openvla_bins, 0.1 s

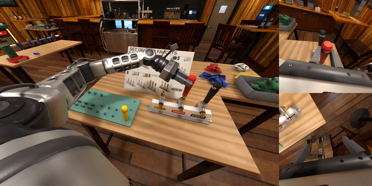R 423 84 122, 0 74 67, 82 38 -42, 110. L 213 -48 401, 83 55 -11, -48 59 -65, 29. Base. Head 34 42. Camera 455, 0 -74 -67

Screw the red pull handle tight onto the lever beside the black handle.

128 128 128 128 128 128 255 128 129 129 128 128 128 0 128 128 128 128 128
